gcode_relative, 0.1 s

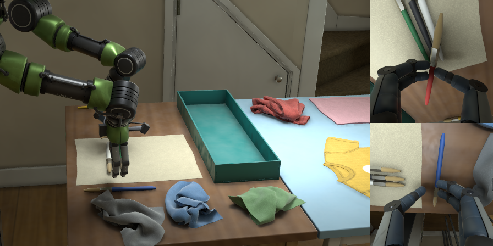R 291 -165 61, 0 1 -100, 14 -99 -1, 22, tips 0 -20 145, 12 19 146, -12 19 146. L 305 101 55, 7 -1 -100, -87 50 -7, 7, tips 0 13 128, 12 -11 130, -12 -11 130. Base. Camera 193 -1543 788, 18 90 -39, 98 -18 4

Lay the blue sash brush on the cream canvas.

T1 G91 G1 X-1.6 Y-3.4 Z-5.4 A-0.1 B0.0 C-1.4 S22.1
T2 G91 G1 X-1.4 Y-12.4 Z-2.1 A-0.3 B0.1 C3.3 S0.0
